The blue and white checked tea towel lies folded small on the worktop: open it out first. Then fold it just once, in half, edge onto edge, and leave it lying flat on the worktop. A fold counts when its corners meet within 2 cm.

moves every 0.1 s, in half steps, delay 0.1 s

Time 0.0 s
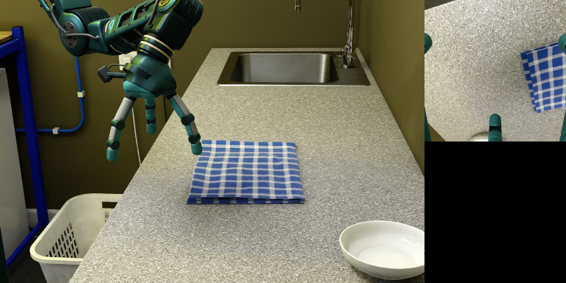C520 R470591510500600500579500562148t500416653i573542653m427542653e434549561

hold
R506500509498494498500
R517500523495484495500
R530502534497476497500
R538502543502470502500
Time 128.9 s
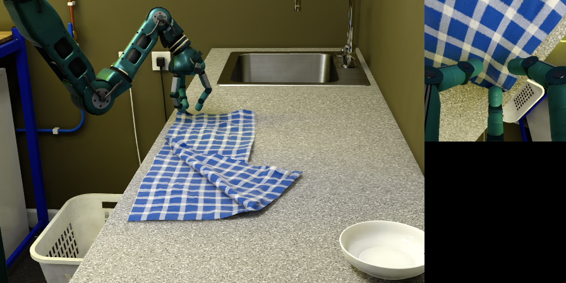C520 R480618653500600499401500513034t500475652i522513652m478513652e420600622

R487524515
R486518518
R484510520
R482506520
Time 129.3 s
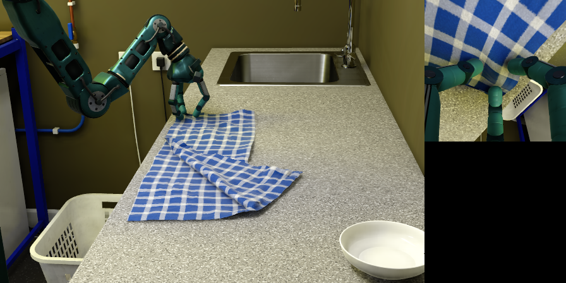C520 R477623655500600500401500513034t500475652i522513652m478513652e418601622

R484502518
R485502516
R492502510
R497506505
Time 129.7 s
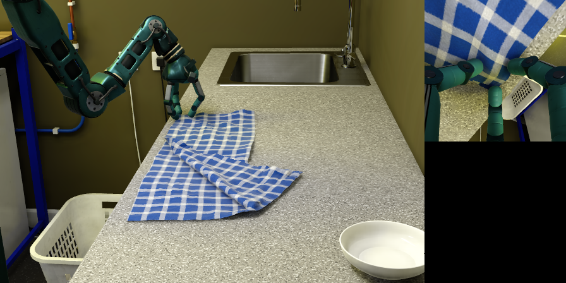C520 R474623659500600500401500513034t500475652i522513652m478513652e416601623

hold
hold
R500504500
hold
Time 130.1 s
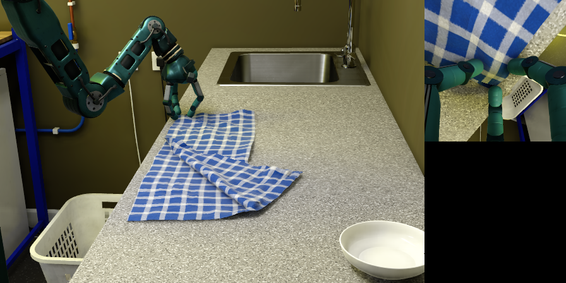C520 R474624660500600500401500513034t500475652i522513652m478513652e416601623

Ri500500501
Rt500499501
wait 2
R500494500
R500484500
R502470500
R502460498
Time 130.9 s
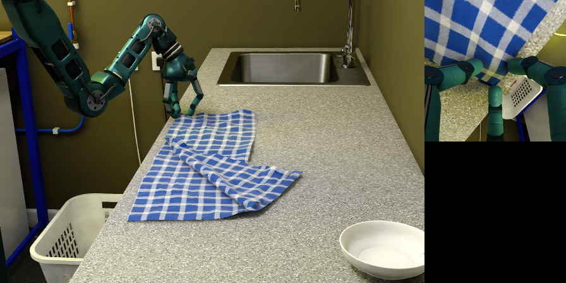C520 R474622660500600500401500513035t500474653i522513653m478513652e416601624

R503458495
R503464495t500500499
R503480497
R502494500
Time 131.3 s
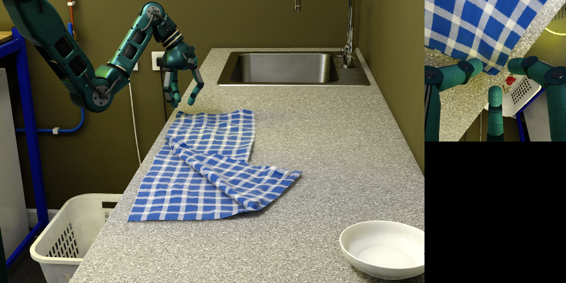C520 R474614659500600500401500513035t500474652i522513653m478513652e420599626

hold
hold
R512498481500506500500t500499500i501500499m499501500
R525496457500514500500
R537494438500524500500
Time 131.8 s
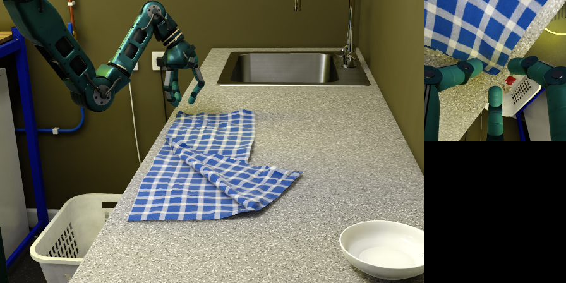C520 R476613656500600500401500516035t500474652i522513652m478513652e421598625

R543494429500528500500
R549492419500530500500
R552492414500532500500
R554492414500534500500
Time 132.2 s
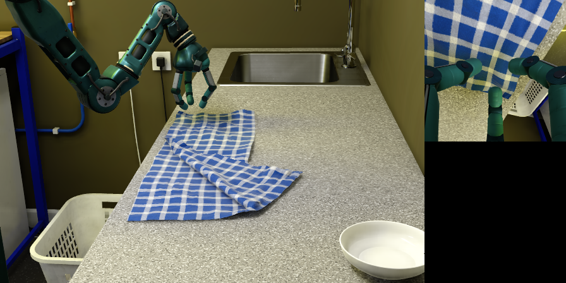C520 R484612643500600500405499532037t500473652i523513652m477513652e426598622

R552494414498534500500
R552492414498532498500
R552492412498532498500
R554492412500534498500
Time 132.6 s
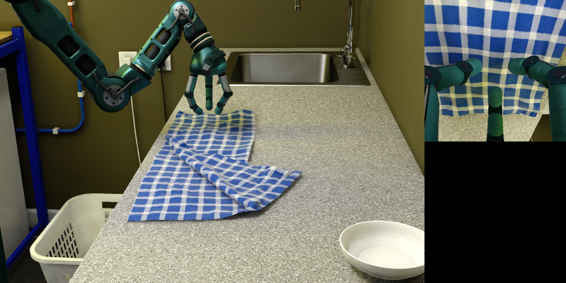C520 R495611625499600500416499554037t500473652i523513652m477513652e433595616

R554494412500534500500
R552498414500534498500
R550500415499534496500
R549502417499536496500
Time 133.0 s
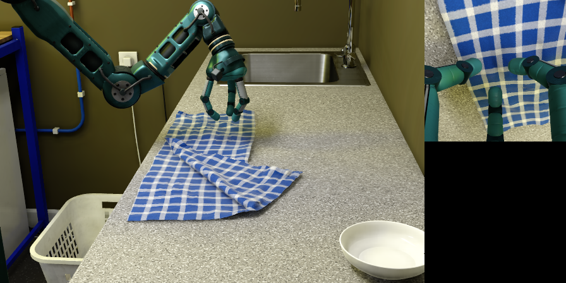C520 R508610604500600500434500575037t500473652i523513652m477513652e444589607

R549504417499536494500
R549506417501534494500
R549506417501534494500
R547506418499536494500
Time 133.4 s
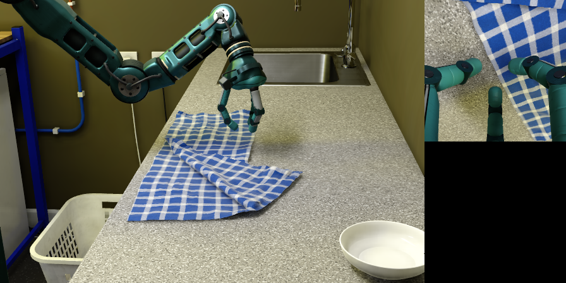C520 R518611587503600501456501590037t500473652i523513652m477513652e451583599

R547506418499536494500
R547506418501536494500
R547506419501534494500
R546506424499532494500
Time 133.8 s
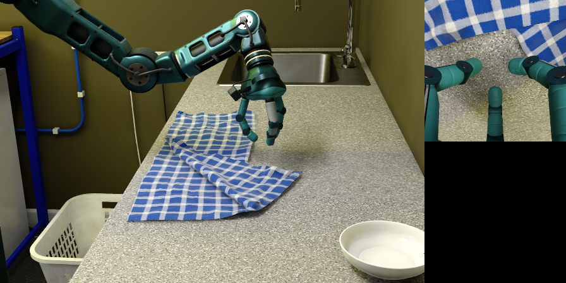C520 R528612569507600500481502598037t500473652i523513652m477513652e459573591

R542504431499530496500
R534504441499526496500
R525504455499520496500
R513502476
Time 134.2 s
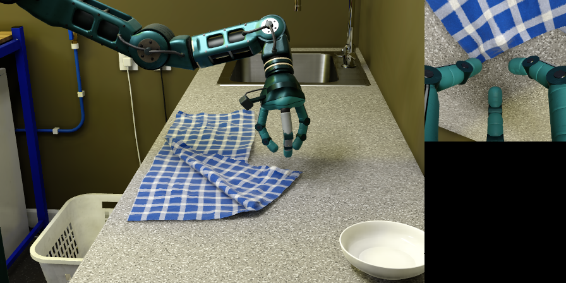C520 R536613556509600498499502600037t500473652i523513652m477513652e465561586

R505500493
R500500500500500500500
hold
hold
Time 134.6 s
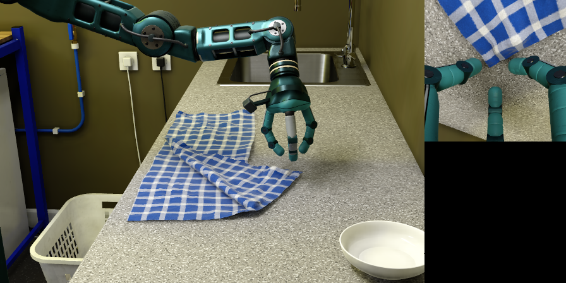C520 R538613553510599497504502600037t500473652i523513652m477513652e468555584

R498504500500490502500
R498506500498480502500
R500508500498470502500
R500506500499466504500
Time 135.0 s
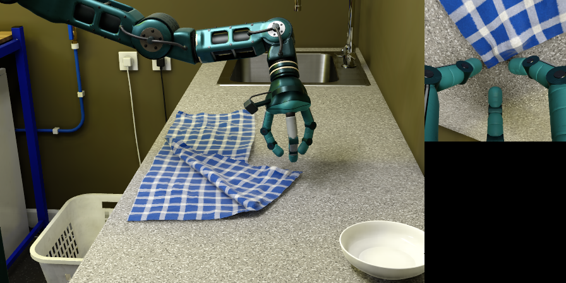C520 R538614553509600498497502600037t500473652i523513652m477513652e467557584

R500508498499464504500
R500508500499464504500
R500510500499464504500
R500508500501462504500
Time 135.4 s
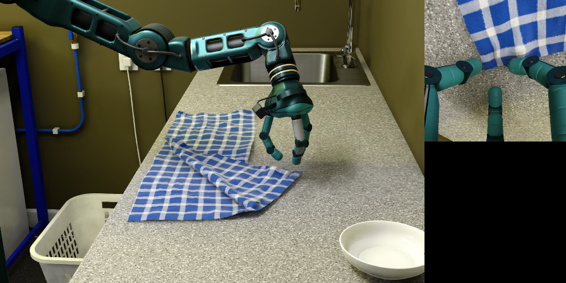C520 R537616553506600499472503596037t500473652i523513652m477513652e464562583

R500508500501462504500
R500508500499464504500
R500510500499466504500
R500508500501466504500
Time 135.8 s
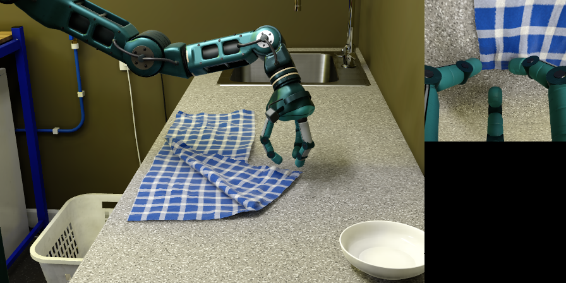C520 R537617553503600500447502585037t500473652i523513652m477513652e462566582

R500506500500470502500
R500508500498474502500
R500514500500482502500
R498522500500488502500
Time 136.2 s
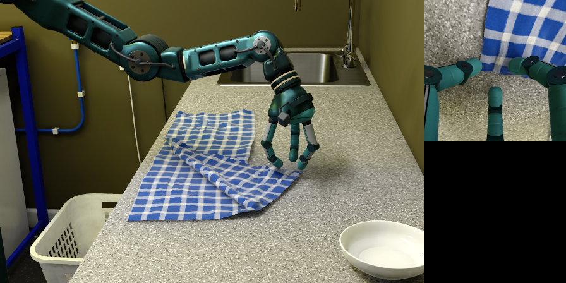C520 R537619553500600500428500569037t500473652i523513652m477513652e461568580

R498526500500494500500
R500526500
R500516500
hold
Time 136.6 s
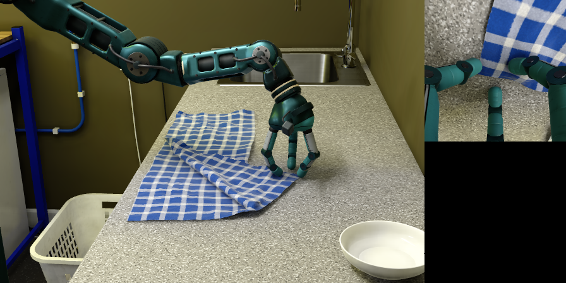C520 R537624553500600500425500566036t500473652i523513652m477513652e460568580

Ri500500501
hold
Rt500502500i499500501m502499500
Rt500504500i497498500m504498500
R500506502t500504500
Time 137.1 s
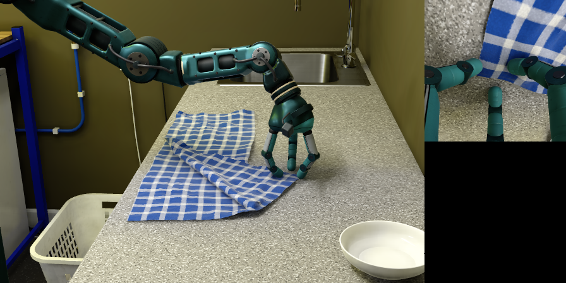C520 R537624553500600500425500567033t500475652i521512652m479512652e460569580

Rt500504500i497498500m504498500
Rt500504500i497498501m504498500
Rt500504500m504498500
Rt500504500i497498501m504498500
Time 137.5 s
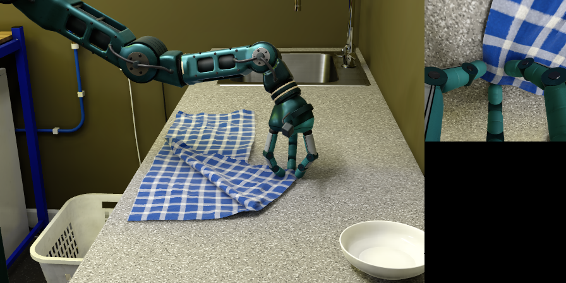C520 R537624553500600500425500567023t500480652i517510652m483510652e460568580

Rt500504500i497498500m504498500
Rt500504500i497498500m504498500
Rt500504500i497498500m504498500
R500506500t500504500i497498501m504498500
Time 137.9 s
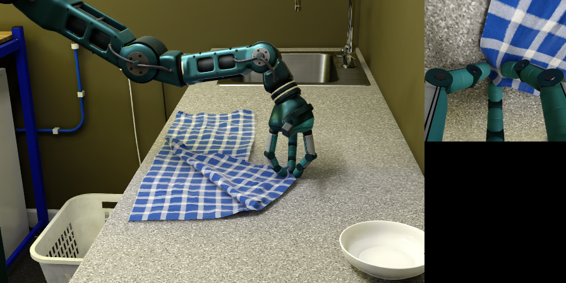C520 R537624553500600500425500567014t500485652i514508652m487508652e460568580

Rt500504500i497498501m504498500
Rt500505500i497498501m504497500
Rt500505500i496498500m505497500
Rt500505500i496498500m505497500
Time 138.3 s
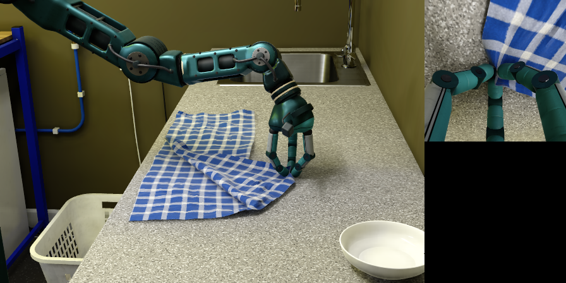C520 R537624553500600500425500567006t500489653i510506652m490506653e460568580

Rt500506500i499500500m505497500
Rt500506499m506496499
Rt500503498m507496498
Rt500506497i493496497m507496496
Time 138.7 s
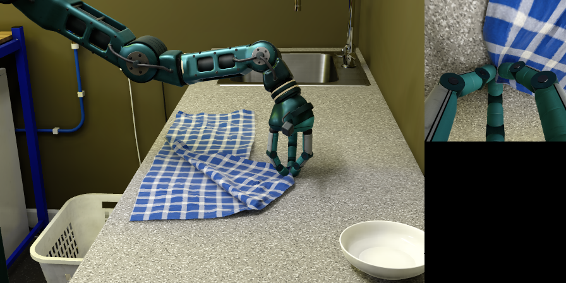C520 R538624553500600500425500566002t500492653i511506653m493504654e460568580

Rt500510495i488493494m512493493
Rt500514493i483490491m516491489
Ri483490490
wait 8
R491498496
R484486491
R478470485
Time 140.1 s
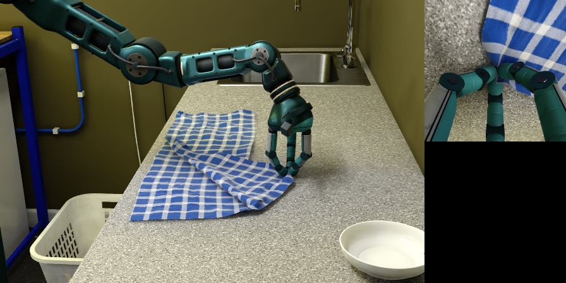C520 R536623552500600500425500567001t500493653i510506653m494504653e459570580

R474460483
R472458484
R472462486
R483476489
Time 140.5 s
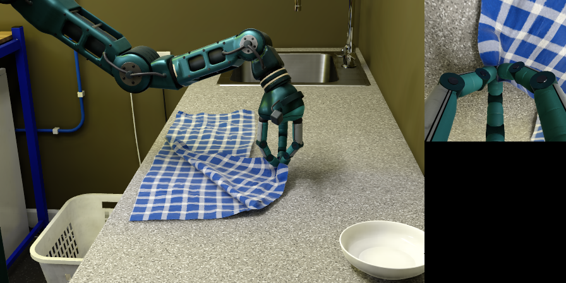C520 R531616549500600500425500567001t500493653i510506653m494504653e456573579

hold
R500500500
hold
R496496499
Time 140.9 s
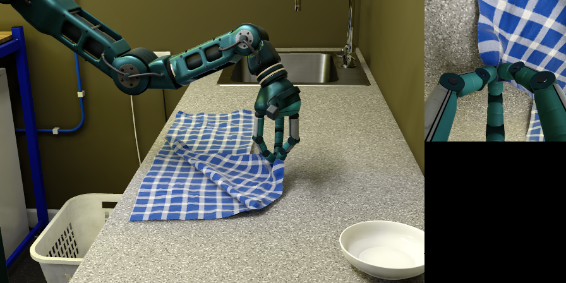C520 R530614548500600500425500567001t500493653i510506653m494504653e456574578

R479484490503506497500
R461468480508512492500
R444456470513518487500
R432448464515522486500
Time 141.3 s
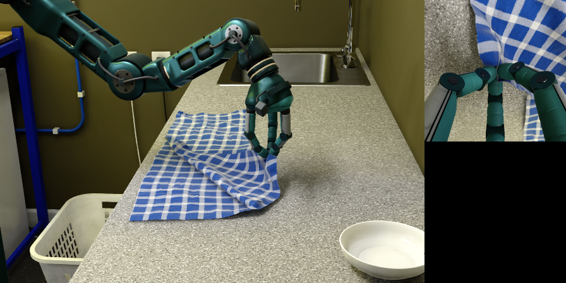C520 R523608545506600505431500572001t500493653i510506653m494504653e451579575

R428444463515522486500
R428444463515522486500
R426450462517522486500
R426458462519522483500
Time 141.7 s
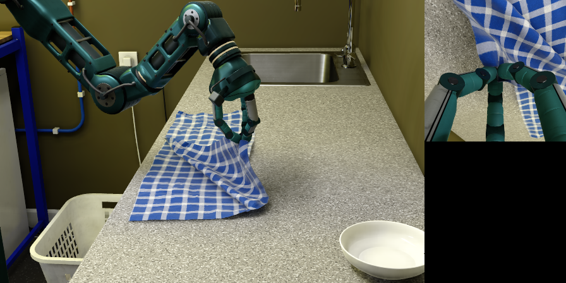C520 R508596537518597514443499582001t500493653i510506653m494504653e443583568

R427482459522520481500
R431508458524518480500
R433530458526516480500
R436540461526514478500
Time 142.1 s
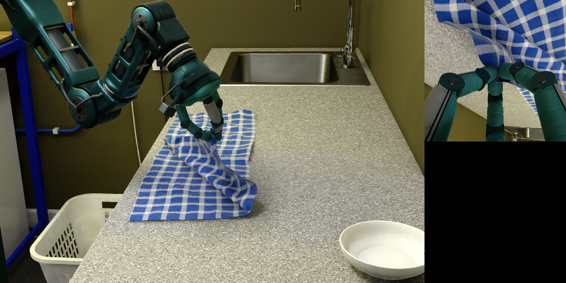C520 R494596529535590526454492589001t500493653i510506653m494504653e430589561

R436546461528514477500
R436548461526514478500
R435554459524512480500
R433556458523510483500
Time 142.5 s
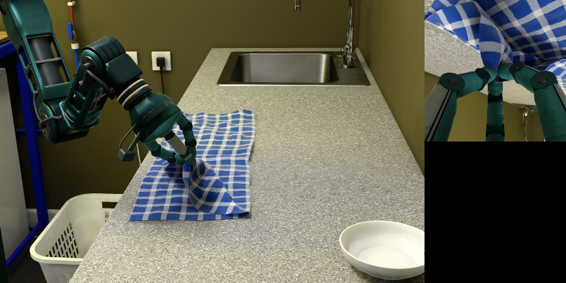C520 R481606521552577538461482590001t500493653i510506653m494504653e414597560

R435556459520510487500
R438554463518508490500
R450544468514506491500
R462534476511506493500
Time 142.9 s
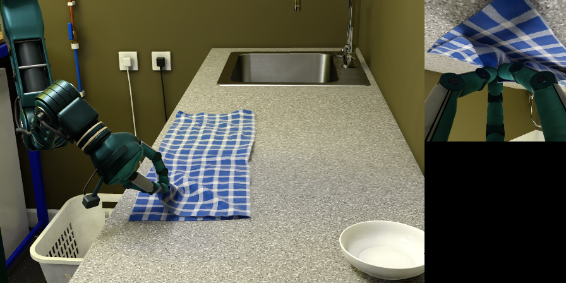C520 R468617514560566545464473589001t500493653i510506653m494504653e404600560

R478520486
hold
hold
hold
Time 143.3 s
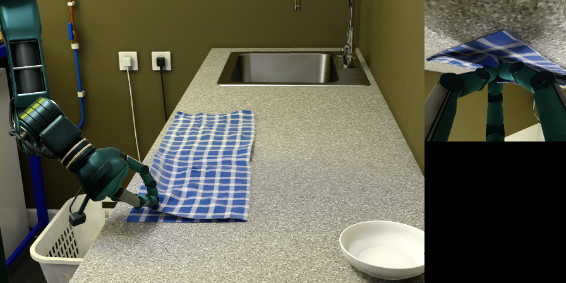C520 R465619512562564545465471589001t500493653i510506653m494504653e402600560

hold
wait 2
R495502497
R490504492
R488506491
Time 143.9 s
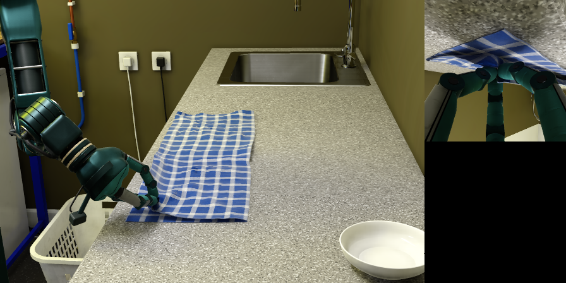C520 R465619512562564545465471589001t500493653i510506653m494504653e402600560

R490504492
R495502495
R497500497
hold
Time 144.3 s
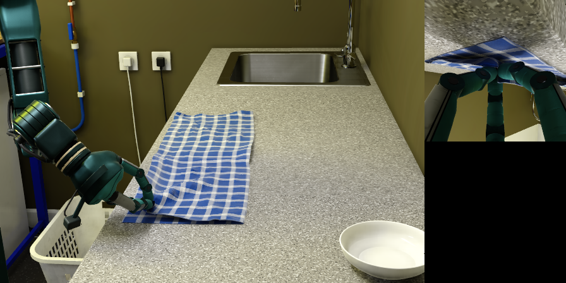C520 R463620510562564545465471589001t500493653i510506653m494504653e402600559

R500500500
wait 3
Rt500511494i486492491m513492491
Rt500500497i495497495m503498495
Rt500488500i506504499m490506499
Rt500483500i511506500m484509500
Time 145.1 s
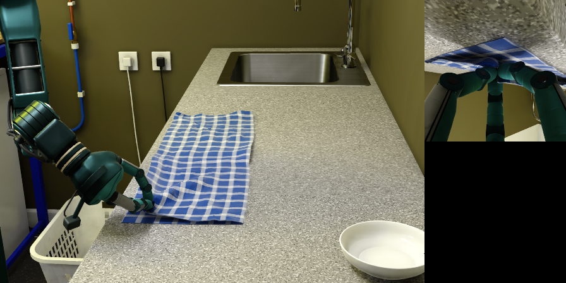C520 R463620510562564545465471589002t500492652i511506652m493504652e402600559

Rt500483500i512507501m485509501
Rt500491500i507504501m491505501
Rt500497500
hold
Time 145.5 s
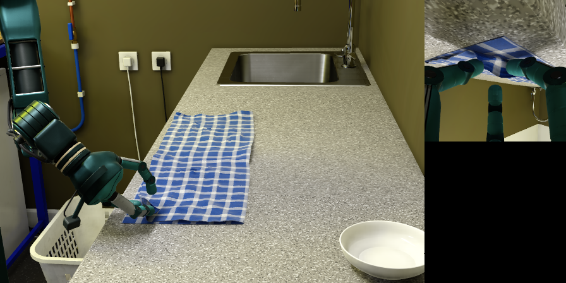C520 R463620510562564545465471589033t500475652i521512652m479512652e402600559

hold
R498498498
hold
R498498498
R493500495
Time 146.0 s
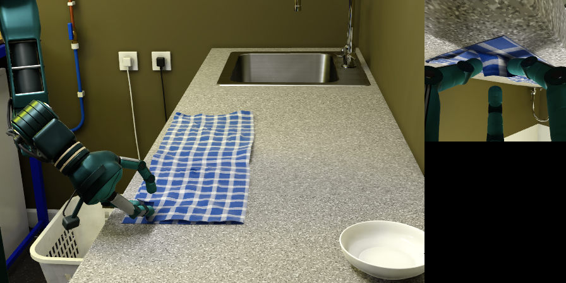C520 R463620510562564545465471589034t500474652i522513653m478513652e402600559

R481498490
R472494484498500502500
R465488479497502507500
R466480479493502514500
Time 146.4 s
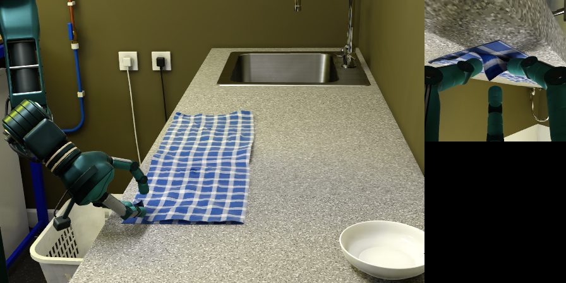C520 R458619506561566544466471590034t500474652i522513653m478513652e400599556

R478470486487504525500
R488466492486506530500
R495468495486506528500
R495476497490504521500
